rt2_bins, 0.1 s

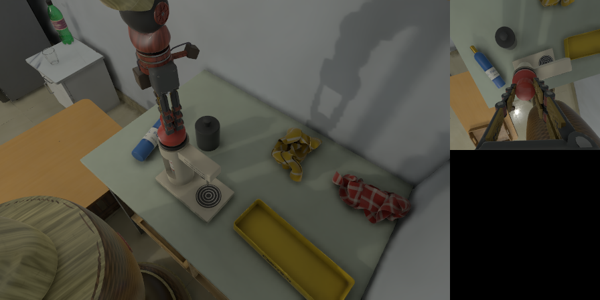R 453 95 288, 0 0 -100, -19 -98 0, 39. Camera 219 -325 801, 42 40 -81, 71 -71 2

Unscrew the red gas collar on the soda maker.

0 128 128 128 127 128 132 253
